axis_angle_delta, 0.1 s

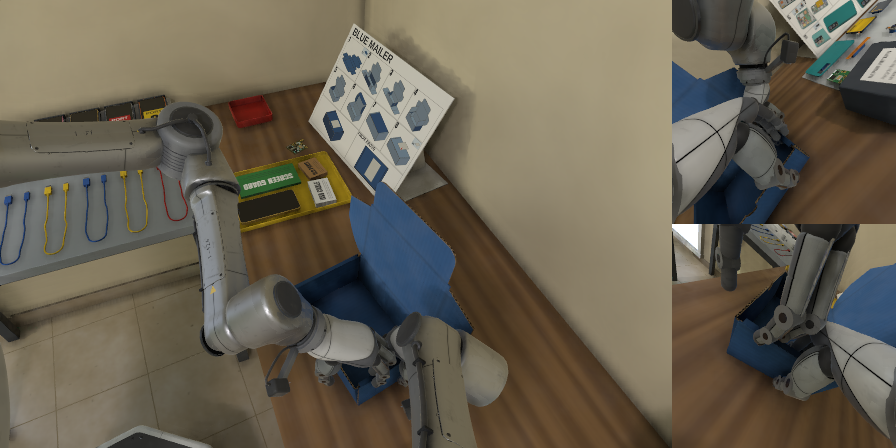R 641 -159 20, 0 0 -100, 3 100 0, 4, tips 17 39 134, 25 59 135, 7 60 135, -11 62 130. L 547 -152 89, 2 -1 -100, -92 40 -2, 58, tips 13 -14 134, 25 -88 135, 6 -87 132, -12 -89 131. Base. Camera 371 -407 795, 34 59 -74, 86 -50 -1

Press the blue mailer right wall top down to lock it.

right position: 0.1 0.0 0.1; gripper: 0.0; thumb: -0.3 1.9 -0.7; index: -0.3 -1.2 -0.6; middle: 0.0 -0.6 -0.3; ring: 0.0 -0.2 -0.1
left position: -0.2 0.1 -1.3; rotation: 0.36 0.93 0.03 1.4; gripper: 5.9; thumb: -0.1 0.0 0.0; index: 0.0 0.0 0.0; middle: 0.0 -0.2 0.3; ring: 0.0 0.0 0.0
base: 0.0 0.0 0.0
